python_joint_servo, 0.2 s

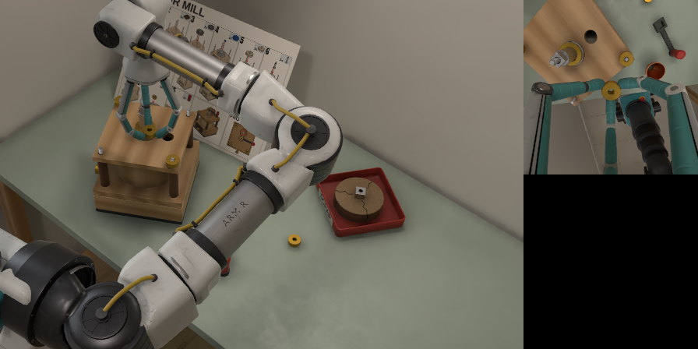R joints 109 18 -79 108 106 -100 -129, 499 62 259, 0 0 -100, -74 -67 0, 22, tips 0 -16 198, 15 9 199, -16 9 199. Torso joints 266. Camera -316 -581 1272, 61 29 -74, 50 -86 7
arm.servo_j([1.907, 0.306, -1.383, 1.893, 1.857, -1.746, -2.250])
arm.gripper.move(0.022)
arm.move_thumb(0.000, -0.016, 0.198)
arm.move_index(0.015, 0.009, 0.199)
arm.move_middle(-0.016, 0.009, 0.199)
torso.move(0.266)

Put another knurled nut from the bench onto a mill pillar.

arm.servo_j([1.902, 0.154, -1.351, 1.851, 1.853, -1.753, -2.432])
arm.gripper.move(0.008)
arm.move_thumb(0.000, -0.005, 0.195)
arm.move_index(-0.001, 0.000, 0.192)
arm.move_middle(0.000, 0.000, 0.192)
